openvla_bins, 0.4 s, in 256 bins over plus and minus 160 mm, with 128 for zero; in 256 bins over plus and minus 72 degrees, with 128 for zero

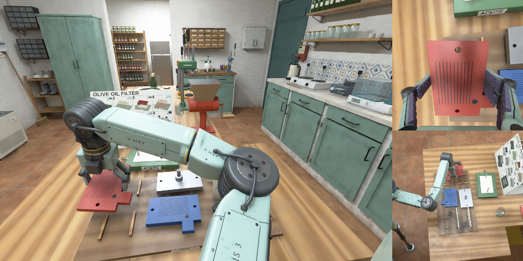R -271 159 565, -12 77 62, 99 8 10, 99. Base. Camera 1369, 0 -90 -43

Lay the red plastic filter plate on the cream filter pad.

113 108 123 150 131 147 191 128 128 128
